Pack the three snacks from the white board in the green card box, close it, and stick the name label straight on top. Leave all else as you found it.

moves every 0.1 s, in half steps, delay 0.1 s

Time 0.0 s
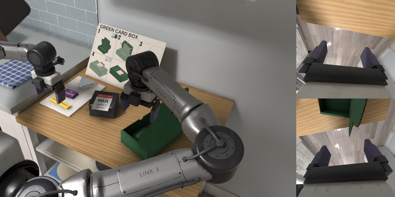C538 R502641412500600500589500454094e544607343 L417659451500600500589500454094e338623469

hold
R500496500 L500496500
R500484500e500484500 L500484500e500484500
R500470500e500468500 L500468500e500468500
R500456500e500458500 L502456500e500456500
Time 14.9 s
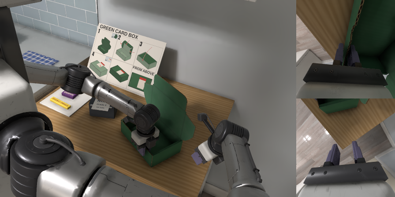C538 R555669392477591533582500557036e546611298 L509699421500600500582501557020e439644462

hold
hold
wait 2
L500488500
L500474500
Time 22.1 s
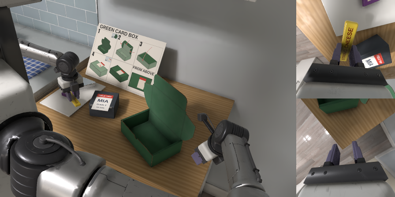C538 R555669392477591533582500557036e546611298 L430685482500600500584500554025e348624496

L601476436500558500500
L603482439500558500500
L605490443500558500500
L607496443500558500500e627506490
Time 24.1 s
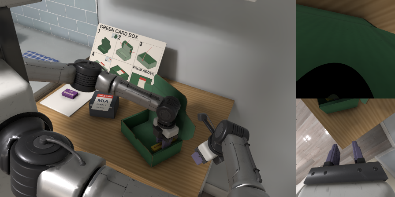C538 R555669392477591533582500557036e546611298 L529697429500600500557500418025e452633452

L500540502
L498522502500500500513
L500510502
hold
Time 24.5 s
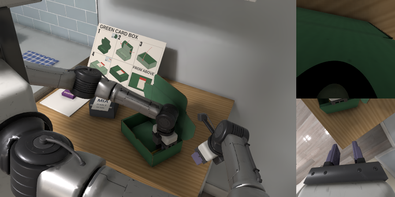C538 R555669392477591533582500557036e547611298 L529704429500600500557500418025e452637448

hold
hold
hold
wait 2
L500488500
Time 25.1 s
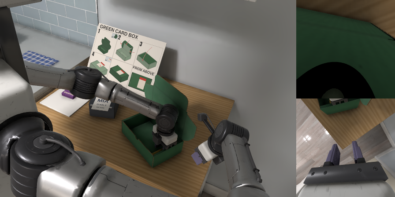C538 R555669392477591533582500557036e547611298 L529704429500600500557500418038e452638448

L500472500
L498452502e501472524
L496438506500502500540
L483432517500506500540
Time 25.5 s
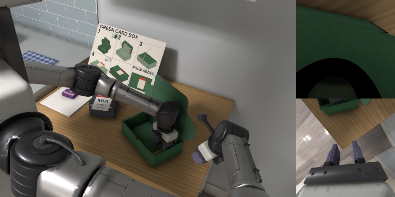C538 R555669392477591533582500557036e546611298 L529699429500600500557500418038e452635451

L469436531500510502540
L450452552500516502540
L435472565500522500540
L422486579500526500540e426486589
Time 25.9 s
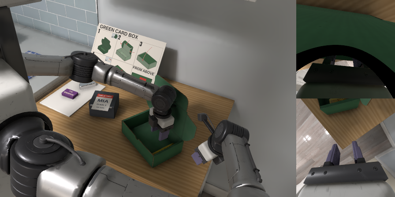C538 R555669392477591533582500557036e546611298 L522686435500600501550500414050e446629463

L416492584498528502535e416486586
L414494586498530502500e414488578
L412496586500530502500e411488570
L412496586500530500500e407484564
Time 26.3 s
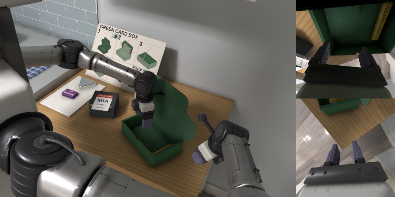C538 R555669392477591533582500557036e546611298 L505683453500600500532500405086e429626482

L414496586500530500500
L414494584500528502500
L414494584500528502500
L414494586500528500500
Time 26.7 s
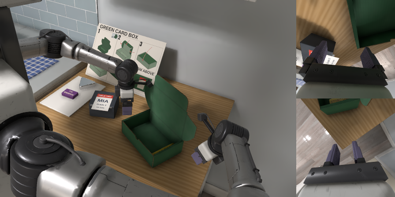C538 R555669392477591533582500557036e546611298 L487682471500600500510500401094e409623494

L416496586500528500500
L416496584500530502500e411478522
L416498586500530502500e415480516
L420502588500528500500e419484510
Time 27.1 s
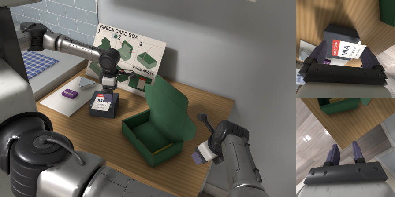C538 R555669392477591533582500557036e546611298 L468681490500600500488500401094e389619500

L422510589500528500500e428490505
L426516593500528500500e436494501
L430522593500528500500e448496500
L432524595500524500500e456498498
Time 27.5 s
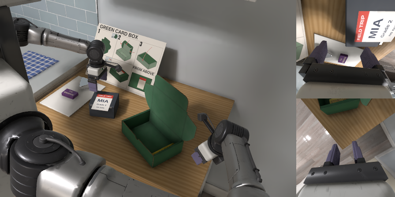C538 R555669392477591533582500557036e546611298 L451682509500600500467500406094e372617502

L434524593502520500500e468500499
L442522583502514500500
L451518570500508500500
L464512548
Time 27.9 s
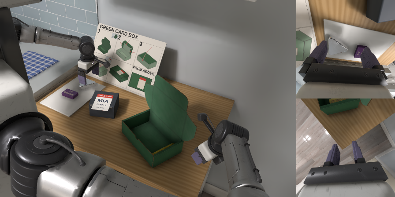C538 R555669392477591533582500557036e546611298 L436688531500600500453500412094e364617501

L479508529
L491504514502500500500
L498502506
hold
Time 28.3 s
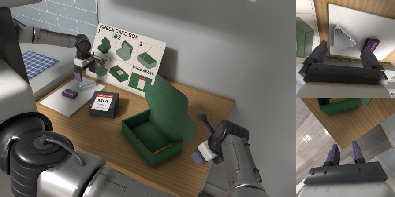C538 R555669392477591533582500557036e546611298 L432690537500600500452500412094e363618501

hold
L500500500
hold
L500502500
L496512502
L494524502
L492540504
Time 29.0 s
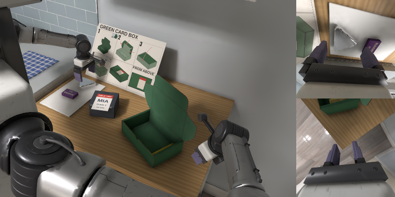C538 R555669392477591533582500557036e546611298 L432691537500600500452500412094e363618501

L490552504
L492552504
L494546502
L498532500
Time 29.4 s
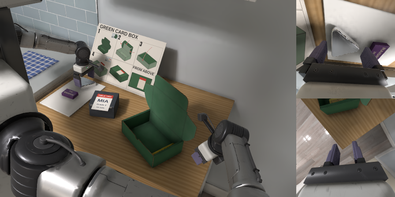C538 R555669392477591533582500557036e546611298 L430700538500600500452500412094e365623500

L500520500
L500510500
hold
hold
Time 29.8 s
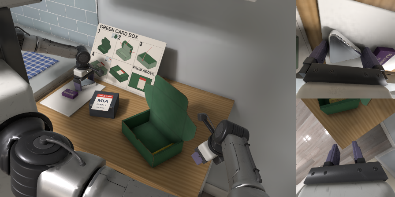C538 R555669392477591533582500557036e546611298 L430706538500600500452500412094e366625500

L500500500500500500479
hold
hold
hold
hold
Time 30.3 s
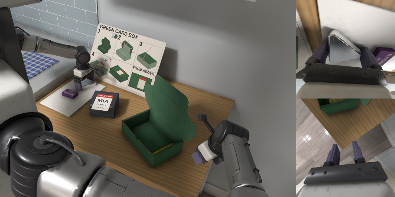C538 R555669392477591533582500557036e546611298 L430706538500600500452500412083e366625500

hold
L500496500
L500476500
L500452502e488470505
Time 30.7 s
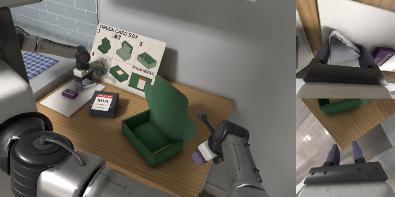C538 R555669392477591533582500557036e546611298 L430705538500600500452500412077e366625500

L500440502
L500444502
L500468500
L500488498
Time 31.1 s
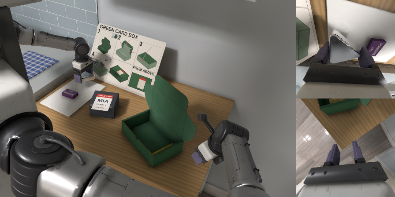C538 R555669392477591533582500557036e546611298 L429694538500600500452500412077e363619501

hold
hold
L504492490500496500500
L511484476500490500500
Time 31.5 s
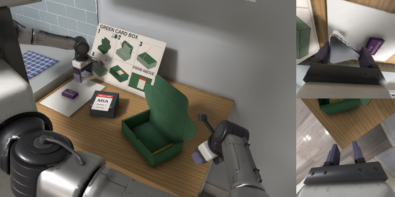C538 R555669392477591533582500557036e546611298 L430693538500600500452500412077e362619501

L518472457500484500500
L525462439500478500500
L537454424500470500500
L550454412498466500500
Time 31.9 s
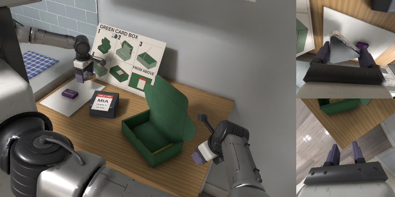C538 R555669392477591533582500557036e547611298 L434686527500600501465501406077e360617501

L562462409498466500500e536488508
L570472409498464500500
L578480409500464500500
L582486412500464500500
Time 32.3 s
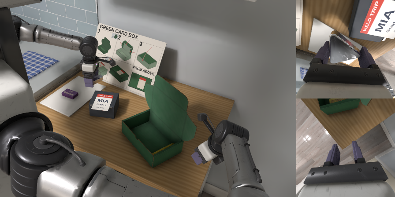C538 R555669392477591533582500557036e546611298 L447679507500600500491500400077e366615502

L584490412498464500500
L584490414498464500500
L586490414500464500500e593506490
L586492414500464500500
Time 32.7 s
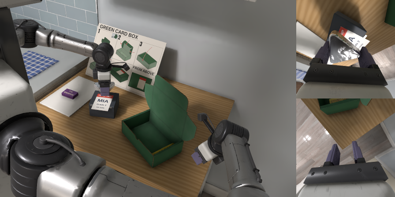C538 R555669392477591533582500557036e547611298 L465676488500600500518500402077e383618502

L588498418500464500500
L590504422500464500500
L593514430500468500500
L595524436500472500500e600518452
